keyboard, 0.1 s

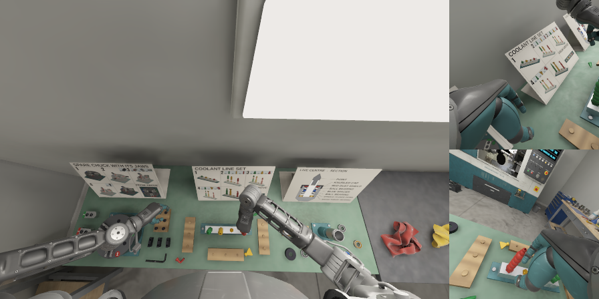R 107 821 -67, 10 99 -3, -29 0 -96, 15, tips 15 26 124, 15 68 126, 7 43 74, -10 40 66. L -293 792 -29, 18 98 -10, -47 -1 -88, 18, tips 15 -23 124, 15 -70 126, 6 -43 74, -10 -41 66. Base. Head 0 69. Camera 1817, 0 93 36, 100 0 0

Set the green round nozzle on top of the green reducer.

R> d8 f10 w3 q6
